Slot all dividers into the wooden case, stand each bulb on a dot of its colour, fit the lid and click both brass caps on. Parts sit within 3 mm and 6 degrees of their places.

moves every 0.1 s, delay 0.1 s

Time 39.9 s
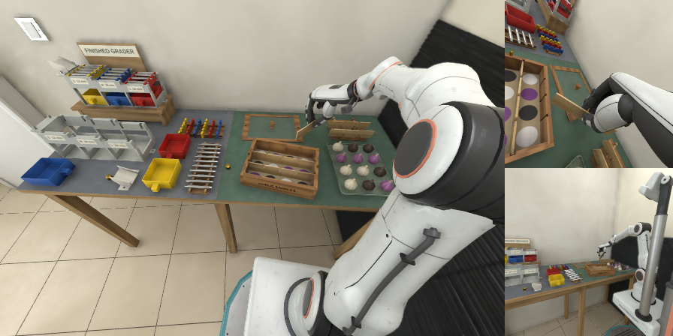C550 R555619403496599516433486573000t521557676i533576678m509576677r486560580l469560573e550535276

R446500460499479500500
R446500461498479499500
R448500463498480499500
R450500464498481500500
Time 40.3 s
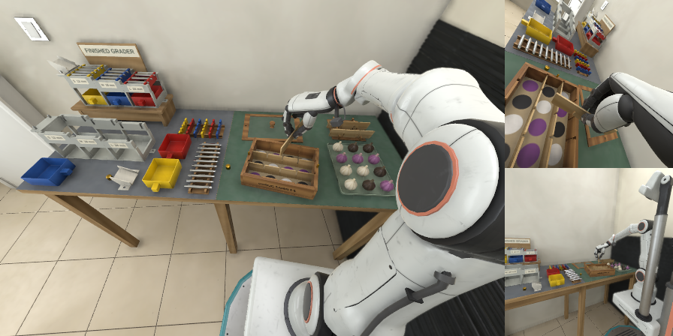C550 R532619386495599514414488549000t521557676i533576678m509576677r486560580l469560573e545533266

R454500466499482500500
R464501474499485500500
R474503480498489501500
R486508489498494501500
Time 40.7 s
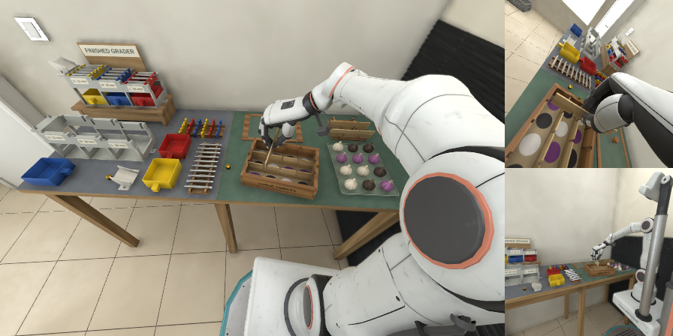C550 R514619373494599513404490527000t521557676i533576678m509576677r486560580l469560573e543532261

R494511495499497501500
R498508498
hold
hold
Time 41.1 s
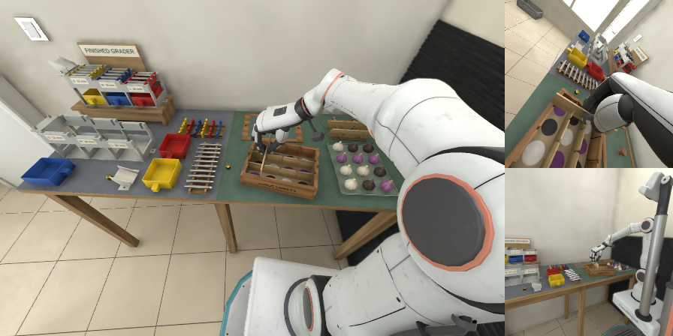C550 R511623371492599511403490523000t521557676i533576678m509576677r486560580l469560573e543532262

hold
hold
Rt504526490m499489495r500502499
R502500500
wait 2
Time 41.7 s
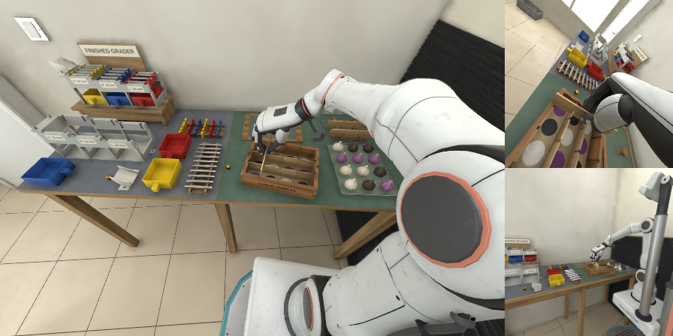C550 R512623371492599511403490523000t521557676i533576678m509576678r486561579l469560572e544532263

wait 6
R500500501
R500501504
R501502505500501500500
R501502505
